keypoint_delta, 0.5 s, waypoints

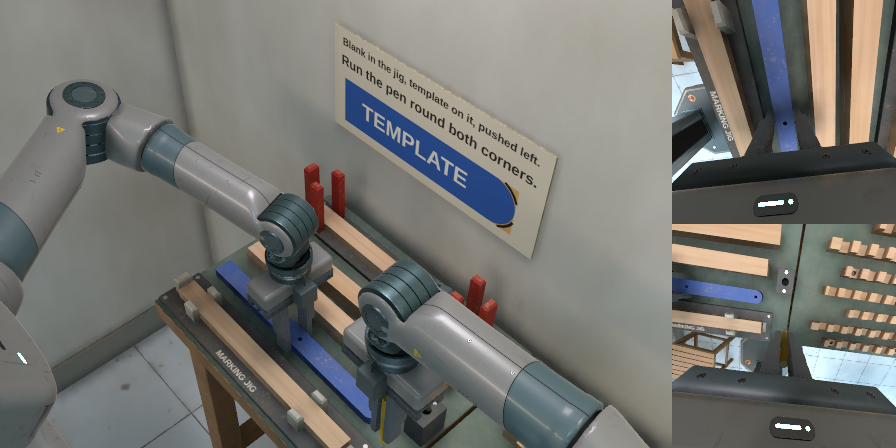R 59 924 528, -2 100 -1, 66 1 -76, 12. L -73 1046 763, 0 100 1, 76 -1 65, 33. Base. Camera 1861, 0 72 70, 100 1 0

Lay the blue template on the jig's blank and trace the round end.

R500500500507500491492500509 L491455492476501479525500521 B500500500
